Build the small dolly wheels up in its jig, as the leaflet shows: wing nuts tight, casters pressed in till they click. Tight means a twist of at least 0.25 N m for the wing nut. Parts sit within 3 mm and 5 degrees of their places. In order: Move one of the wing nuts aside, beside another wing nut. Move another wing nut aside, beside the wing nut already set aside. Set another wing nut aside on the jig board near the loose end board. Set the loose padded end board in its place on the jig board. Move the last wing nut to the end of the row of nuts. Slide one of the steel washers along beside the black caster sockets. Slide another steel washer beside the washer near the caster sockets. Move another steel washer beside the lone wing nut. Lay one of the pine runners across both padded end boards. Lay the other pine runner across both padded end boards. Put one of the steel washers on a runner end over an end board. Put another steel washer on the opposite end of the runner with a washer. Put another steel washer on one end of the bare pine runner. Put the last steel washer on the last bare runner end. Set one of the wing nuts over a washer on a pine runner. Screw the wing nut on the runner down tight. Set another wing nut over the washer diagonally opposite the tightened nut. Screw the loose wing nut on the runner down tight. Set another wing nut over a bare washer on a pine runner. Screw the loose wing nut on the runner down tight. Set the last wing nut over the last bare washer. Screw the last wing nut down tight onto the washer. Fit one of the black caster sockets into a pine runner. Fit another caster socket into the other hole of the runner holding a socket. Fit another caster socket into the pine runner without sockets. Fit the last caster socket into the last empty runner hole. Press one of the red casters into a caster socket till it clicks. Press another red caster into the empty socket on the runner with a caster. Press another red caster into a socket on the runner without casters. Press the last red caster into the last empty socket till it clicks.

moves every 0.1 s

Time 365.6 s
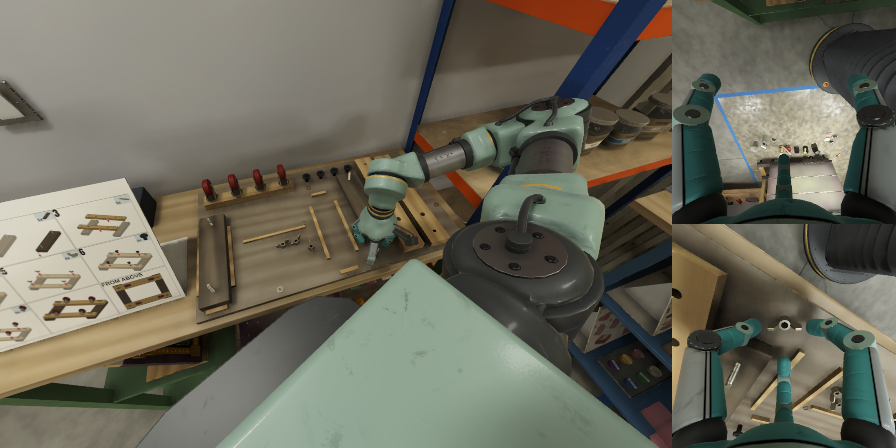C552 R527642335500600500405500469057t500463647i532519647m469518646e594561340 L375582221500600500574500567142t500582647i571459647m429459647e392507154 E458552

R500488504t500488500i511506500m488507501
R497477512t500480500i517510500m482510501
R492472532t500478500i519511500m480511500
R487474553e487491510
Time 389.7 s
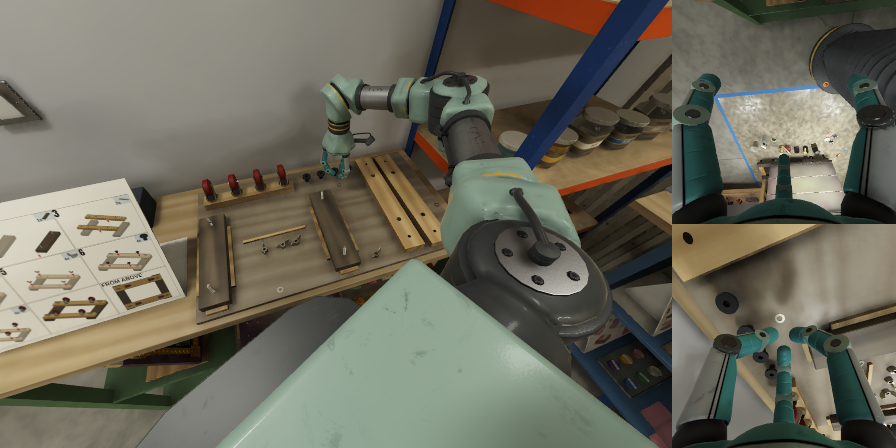C552 R505632400500600500448500414016t500484646i514508646m486508647e559558356 L375582220500600500574500567142t500582647i571459647m429459647e392507153 E458552

R478475464500491500500e500484501
R469482450500488500500
R464490443500486500500
R462498440500485500500
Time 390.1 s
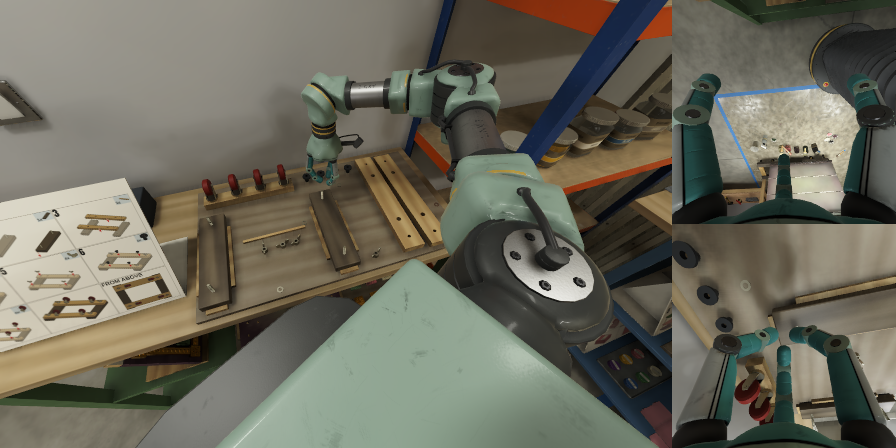C552 R494626383500600500461501408016t500484646i514508646m486508647e559554356 L375581221500600500574500567142t500582647i571459647m429459647e392507154 E458552

R463503441500485500500
R466510445499487500500
R470516452499489500500
R479520465499492500500
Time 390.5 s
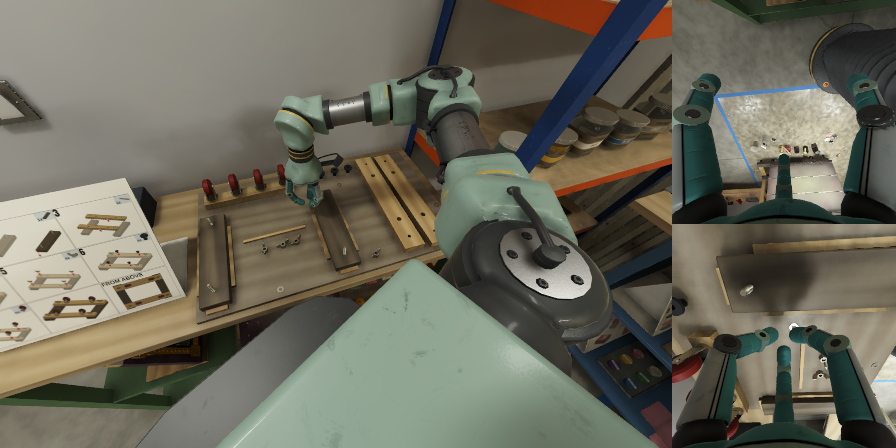C552 R482630365500600500476500403016t500484646i514508646m486508647e552556357 L375582221500600500574500567142t500582647i571459647m429459647e392507154 E458552

R488520479500495501500
R496514491
hold
R501501499
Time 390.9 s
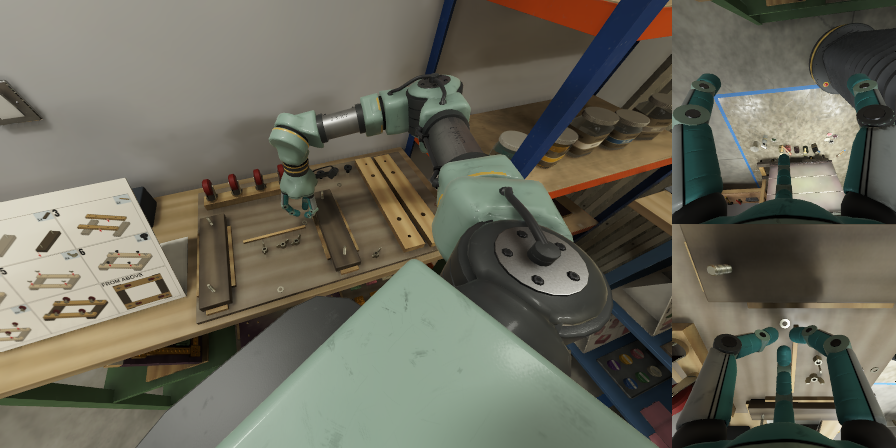C552 R480635361500600500479500402016t500484646i514508646m486508647e549559357 L375582221500600500574500567142t500582647i571459647m429459647e392507153 E458552

hold
hold
R502510499
R502521499
R502528499
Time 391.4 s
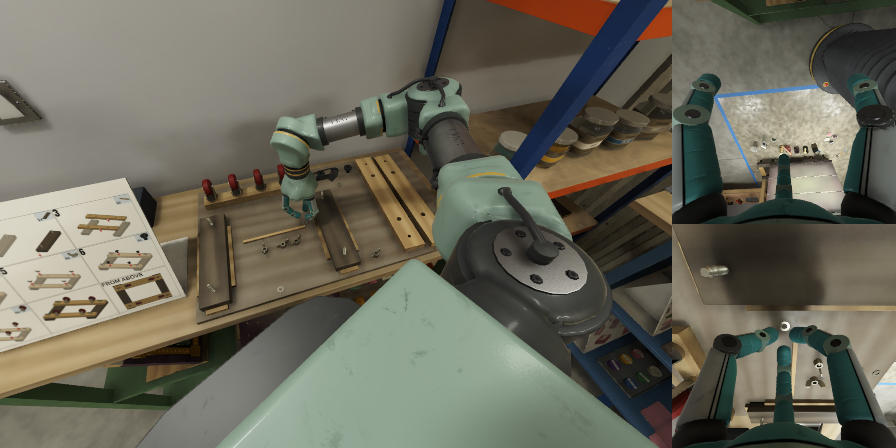C552 R480638361500600500479500402016t500484646i514508646m486508647e549561357 L375582221500600500574500567142t500582647i571459647m429459647e392507154 E458552

R501525499
R501516499
R501507499500500500500
hold
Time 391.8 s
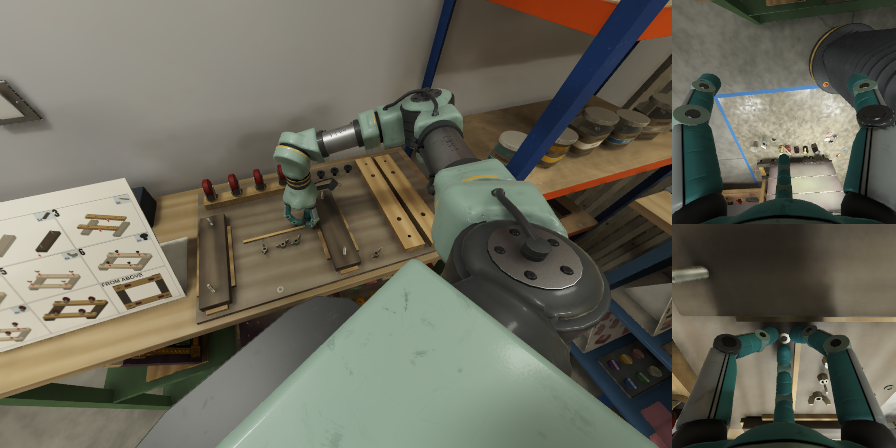C552 R480645361500600500479500402016t500484646i514508646m486508647e548565357 L375582221500600500574500567142t500582647i571459647m429459647e392507153 E458552

Rt500503500i497498500m503498500
Rt500504500i496498500m504498500
R502500500t500504500m504498500
Rt500504500i496498500m505497500
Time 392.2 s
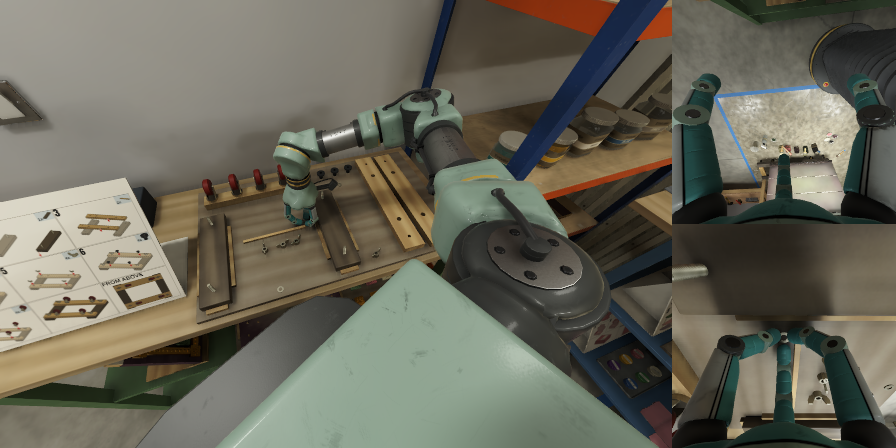C552 R480645361499600500479500402010t500487646i511506646m487507647e548565357 L375582221500600500574500567142t500582647i571459647m429459647e392507154 E458552

Rt500504500i496498500m505497499
Rt500504500i496498500m506497499
Rt500504500i496498500m506497499
Rt500504501i496497500m505497500
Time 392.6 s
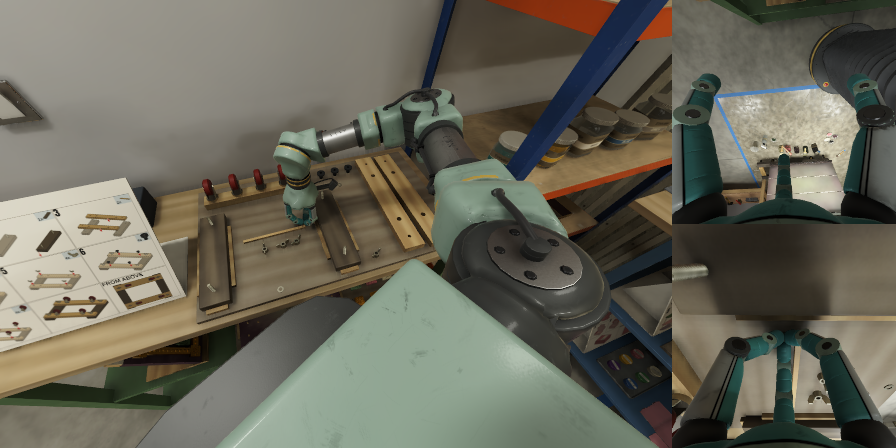C552 R480645361499600500479500402003t500491646i507504647m490506647e548565357 L375582221500600500574500567142t500582647i571459647m429459647e392507154 E458552

Rt500504500m505497499
Rt500503498i496497497m505497497
Rt500505496i493496495m507496495
Rt500505497
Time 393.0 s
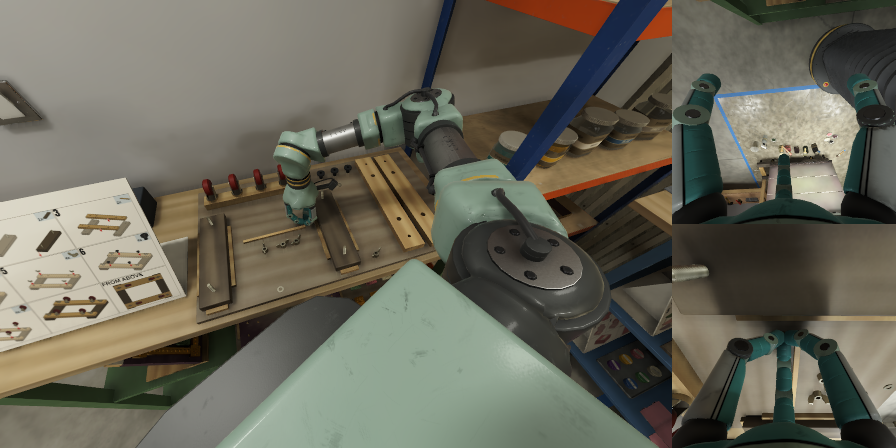C552 R480645361499600500479500402000t500492647i507504647m492505648e548565357 L375582221500600500574500567142t500582647i571459647m429459647e392507154 E458552

hold
hold
R501501503
R501500506
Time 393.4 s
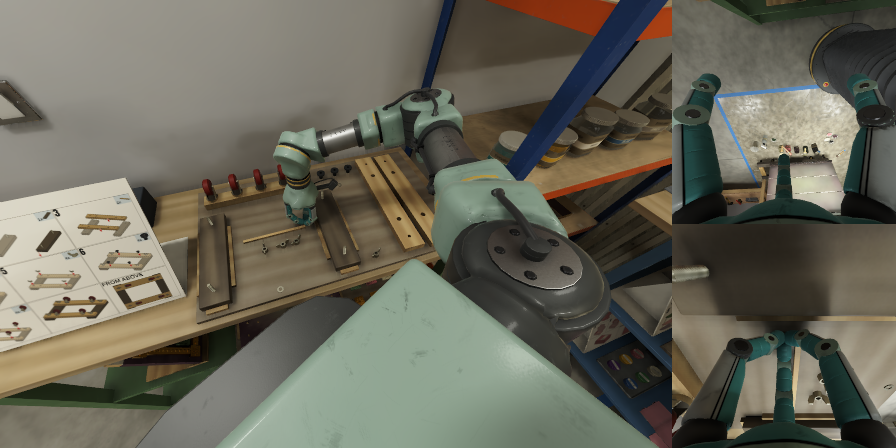C552 R480645361500600500479500402001t500493647i507505647m492505647e548565357 L375582221500600500574500567142t500582647i571459647m429459647e392507154 E458552

R500500509
R499500510
R498500511
R498500514
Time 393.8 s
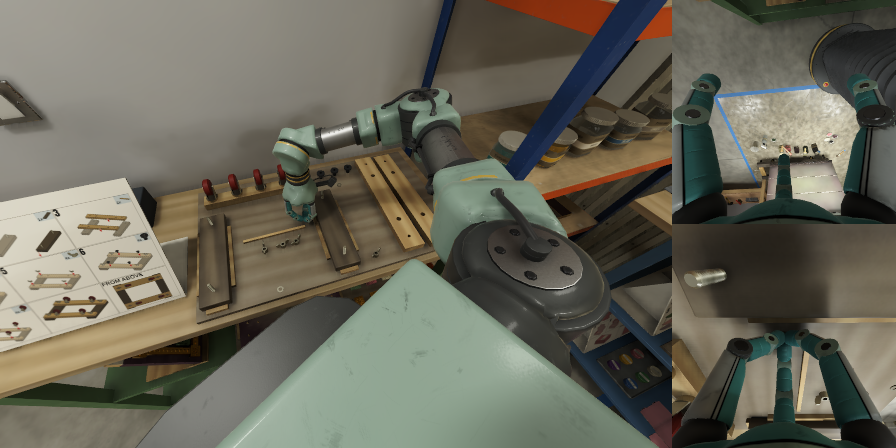C552 R479645365500600500479500402001t500493647i507505647m492505647e546565357 L375582221500600500574500567142t500582647i571459647m429459647e392507154 E458552

R496500519
R495500525
R494500528
R494500529
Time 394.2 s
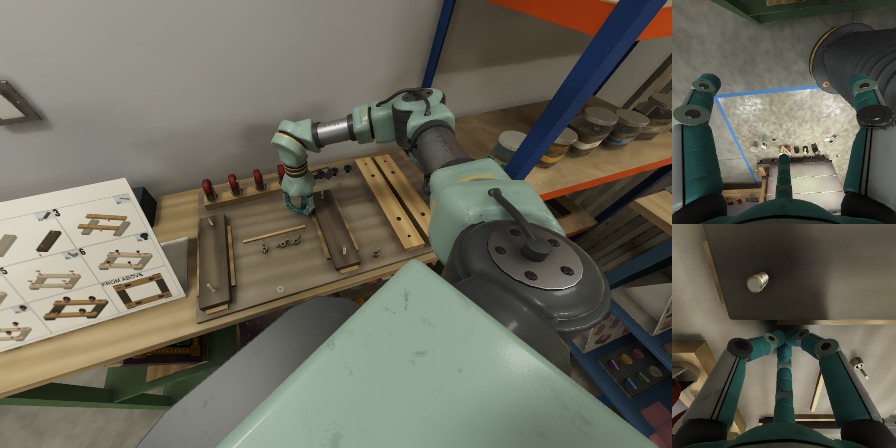C552 R477645373500600500479500402001t500493647i507505647m492505647e544565358 L375582221500600500574500567142t500582647i571459647m429459647e392507154 E458552

R494500529
R494500527
R496500519
R498500510
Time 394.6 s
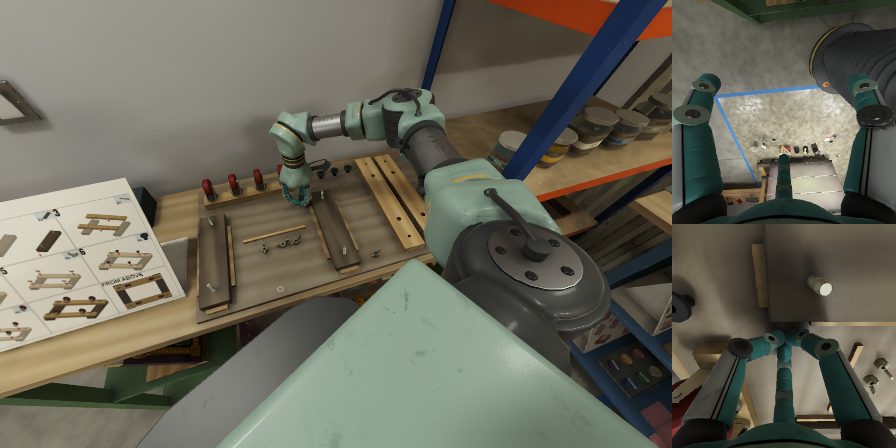C552 R475645381500600500479500402001t500493647i507505647m492505647e539565358 L375582221500600500574500567142t500582647i571459647m429459647e392507154 E458552

hold
hold
hold
R499500509
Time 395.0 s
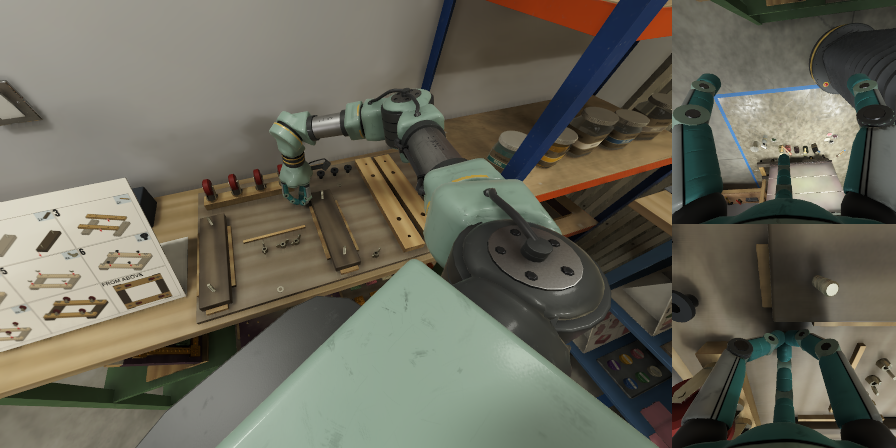C552 R475645381500600500479500402001t500493647i507505647m492505647e538565358 L375582221500600500574500567142t500582647i571459647m429459647e392507154 E458552

R497500517
R496500521
R497500518
R498500515
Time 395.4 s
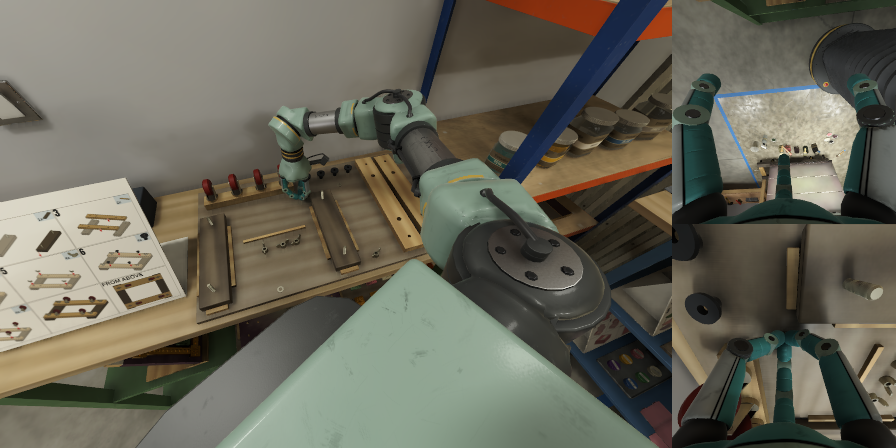C552 R474645388500600500479500402001t500493647i507505647m492505647e535565357 L375582221500600500574500567142t500582647i571459647m429459647e392507154 E458552

R500500513
R502500512
R505500511
R508500510
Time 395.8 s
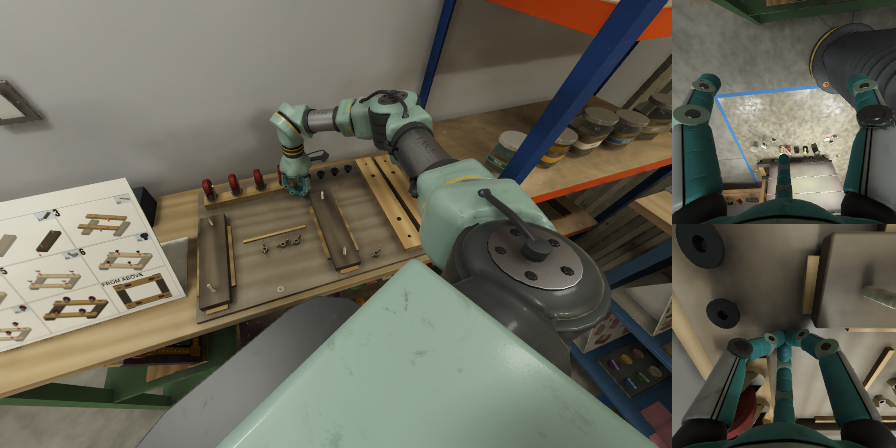C552 R474645391500600500479500402001t500493647i507505647m492505647e533566357 L375582221500600500574500567142t500582647i571459647m429459647e392507154 E458552

R510500509
R513500507
R516500506
R520500506
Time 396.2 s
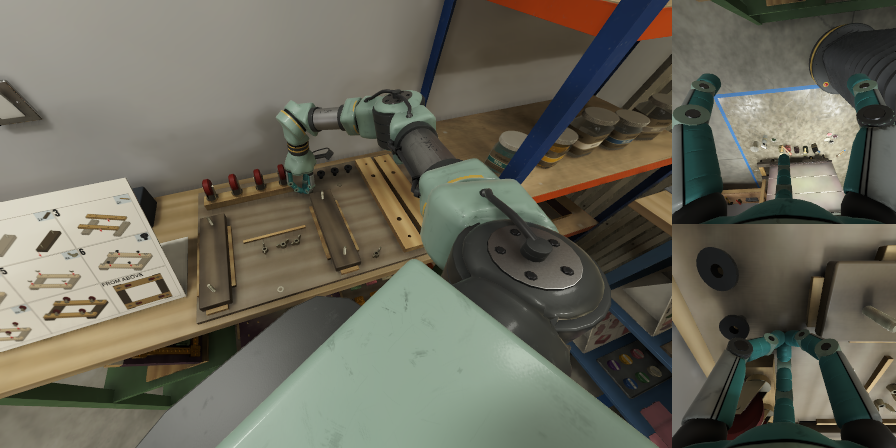C552 R478645394500600500479500402001t500493647i507505647m492505647e535566357 L375582221500600500574500567142t500582647i571459647m429459647e392507153 E458552

R523500507
R526500507
R527500507
R526500507
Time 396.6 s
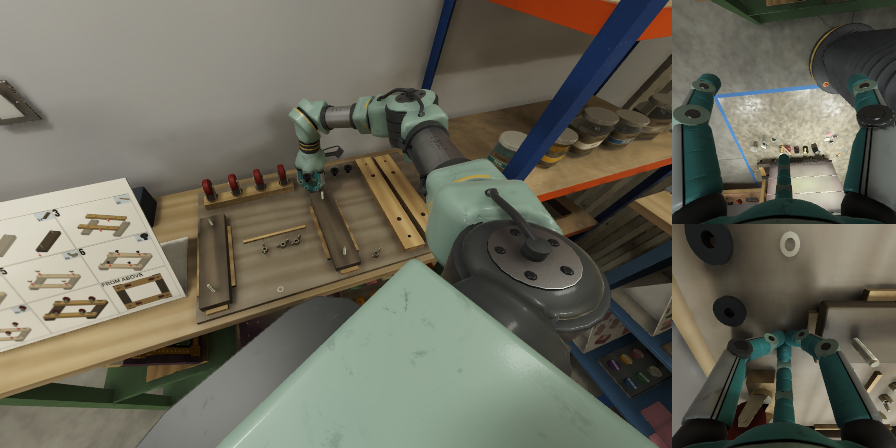C552 R486645397500600500479500402001t500493647i507505647m492505647e541565357 L375582220500600500574500567142t500582647i571459647m429459647e392507153 E458552

R524500507
R522500506
R520500505
R520500502
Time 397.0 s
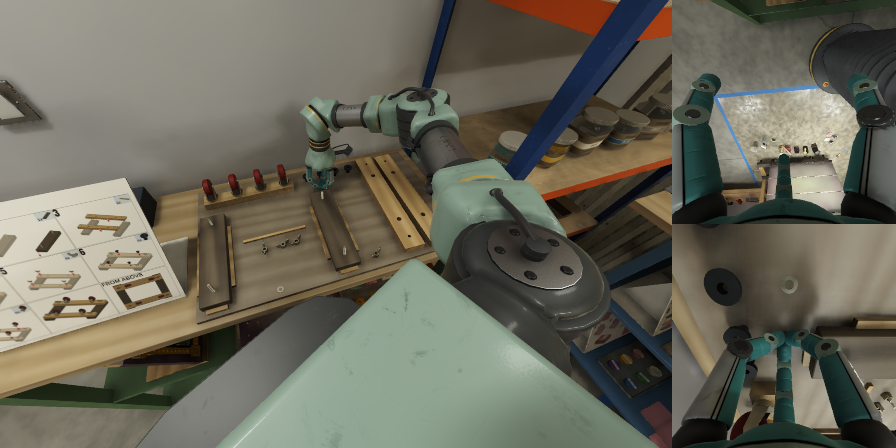C552 R492645399500600500479500402001t500493647i507505647m492505647e546565357 L375582221500600500574500567142t500582647i571459647m429459647e392507154 E458552

R521500499
R522500495
R523500494
R523500493
